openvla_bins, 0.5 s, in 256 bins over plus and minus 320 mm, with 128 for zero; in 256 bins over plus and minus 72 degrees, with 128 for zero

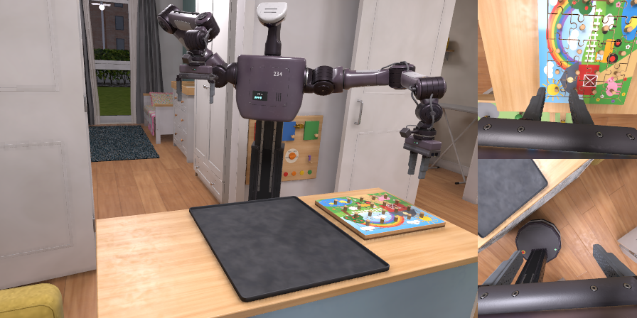R -160 -222 1309, -5 96 28, -99 -9 15, 110. L 602 48 1200, -5 96 28, -31 -28 91, 36. Base. Camera 547, 5 -96 -28

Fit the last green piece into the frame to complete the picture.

done
